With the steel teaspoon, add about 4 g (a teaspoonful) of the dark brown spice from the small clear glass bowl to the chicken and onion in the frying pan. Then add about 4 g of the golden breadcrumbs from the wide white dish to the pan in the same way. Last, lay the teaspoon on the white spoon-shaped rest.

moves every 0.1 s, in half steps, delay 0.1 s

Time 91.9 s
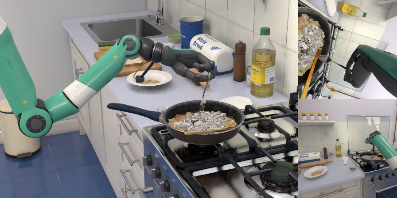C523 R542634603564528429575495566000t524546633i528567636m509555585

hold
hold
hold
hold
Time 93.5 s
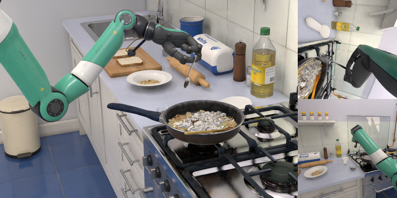C523 R535632640557546432578495563000t524546633i528567636m509555585

R480522592508502509500
R480520592510502508500
R480522592510502510500
R480522592508502511500
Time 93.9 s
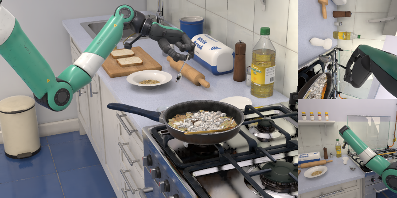C523 R530637661553554434580496560000t524546633i528567636m509555585

R480522590508504509500
R478522592510504508500
R478524592510502508500
R480522592510502508500
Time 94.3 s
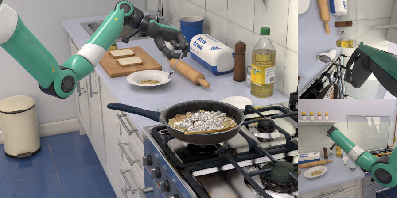C523 R525643682546561436582498557000t524546633i528567636m509555585

R480522592510502508500
R478522592510502508500
R478524590510502508500
R479530586510502508500
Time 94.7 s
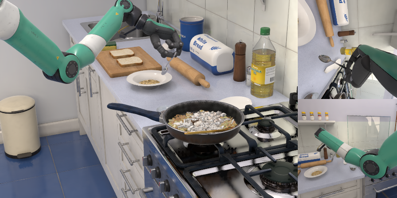C523 R520648703541568439583500555000t524546633i528567636m509555585

R482536579510502508500
R486550560508500509500
R491564537507500507500
R495568517507500505500
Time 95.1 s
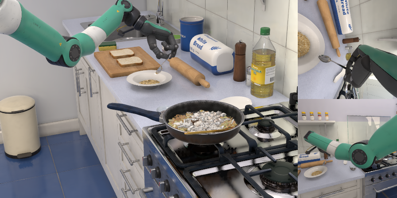C523 R516657720535573442585502553000t524546633i528567636m509555585

R497562507507498505500
R496552503509498506500
R493546507514498509500
R486542519522500516500
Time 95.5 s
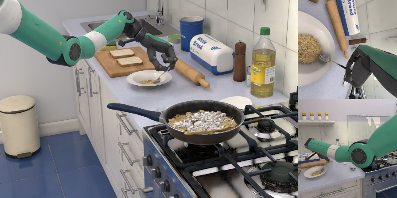C523 R515671723532577445585502553000t524546633i528567636m509555585

R475538530526500519500
R470528541527500521500
R466520544525500521500
R474512532527500521500
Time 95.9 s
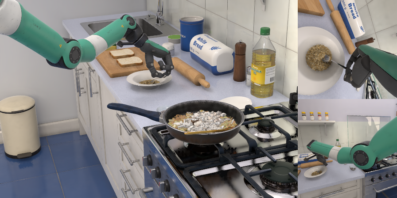C523 R509680730521589460584504554000t524546633i528567636m509555585

R485510517529500523500
R497510505531500522500
R503510495533498520500
R506506491534498517500
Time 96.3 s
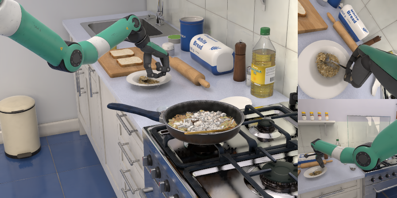C523 R505683736505598481583506555000t524546633i528567636m509555585

R510500490532500518500
R516484489529500514500
R518468490524500509500
R517468492518500509500
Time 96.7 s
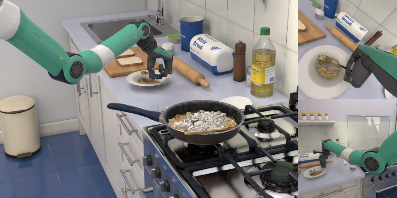C523 R507682735493600505582502557000t524546633i527567636m509555585

R513474495513500505500
R507486496507500503500
hold
hold
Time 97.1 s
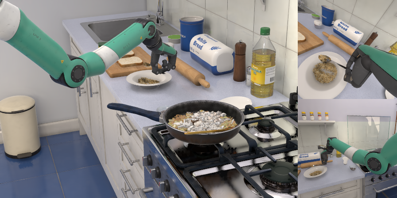C523 R509676734490598515582500557000t524546633i527567636m509555585

hold
hold
hold
hold
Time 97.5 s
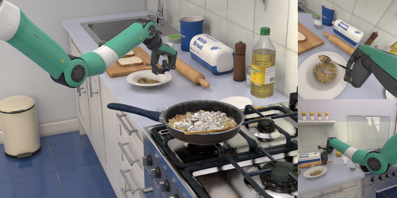C523 R509677734489598515582500557000t524546633i527567636m509555585

R503496485
R509490463
R516484438500502500500
R522480418500504500500
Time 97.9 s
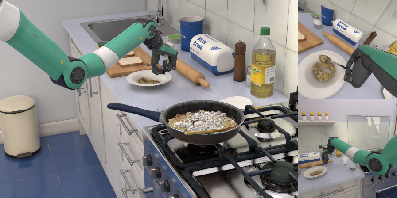C523 R510676731490598515582500557000t524546633i527567636m509555585

R524478407500504500500
R525476405498504500500
R525476405498504500500
R525476405498504500500
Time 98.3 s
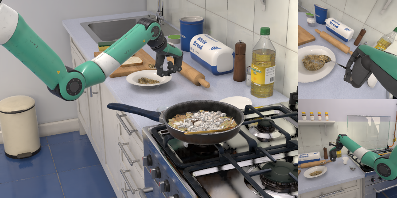C523 R515671711491598516584499555000t524546633i527567636m509555585

R525476403498504500500
R525476403498504500500
R525478403496504501500
R525480401496504501500
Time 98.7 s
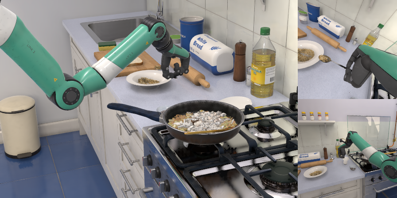C523 R520665689492598516586499552000t524546633i527567636m509555585

R525480401496506499500
R524482399493506497500
R524486397491506498500
R524488399491508496500
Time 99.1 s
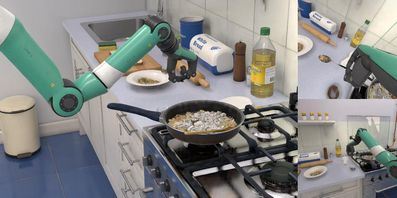C523 R525661667494599513588499548000t524546633i527567636m509555585

R524486399489508496500
R524488397489508496500
R524488397489508496500
R522488399489506496500
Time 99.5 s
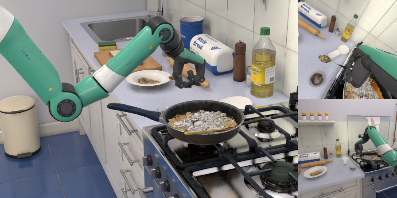C523 R531658644498600507590499543000t524546633i527567636m509555585

R523486401491506496500
R522488399489508496500
R521486402487508495500
R519482406484506493500
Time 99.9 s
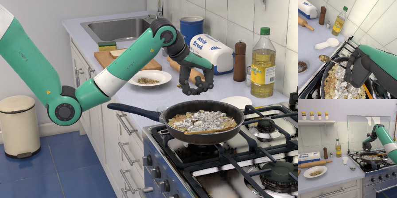C523 R536656621501600499592499538000t524546633i527567636m509555585

R517476423477504488500
R513472444469504486500
R508470462464502485500
R507470474464502485500
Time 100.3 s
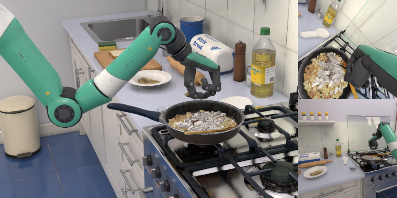C523 R539651602508598483594498535000t524546633i528567636m509555585

R503472485466500484500
R500474492466500484500
R499476494464500485500
R498478498464500485500
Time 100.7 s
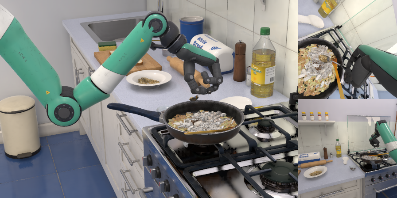C523 R541644597519589458594496535000t524546633i527567636m509555585

R495480505467500486500
R493482514467500486500
R490484520464500485500
R489486525464500485500
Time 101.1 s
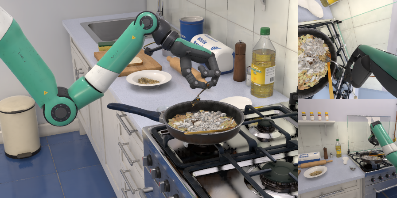C523 R540639597528572437593496536000t524546633i527567636m509555585

R487490527466500484500
R487492527466500484500
R487494527467500486500
R487496527467500486500
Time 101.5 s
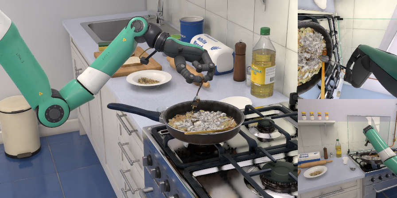C523 R538635602535549420593495537000t524546633i527567636m509555585

R490500522473500489500
R493502516480500492500
R495500507
R498500502498500498500
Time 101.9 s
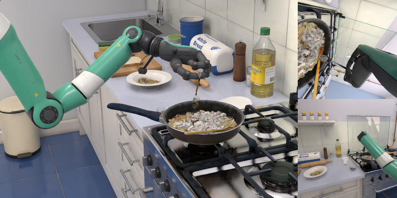C523 R536634606538528412592495538000t524546633i527567636m509555585

hold
R500500500
hold
hold
R498498513502500502500
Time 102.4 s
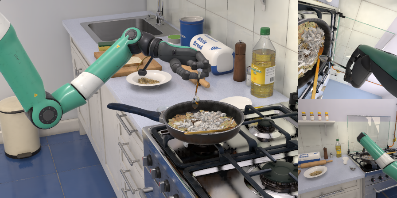C523 R536634607538527412592494538000t524546633i527567636m509555585

R496494529505500503500
R494488552509500506500
R492484571512498510500
R490484582514498509500
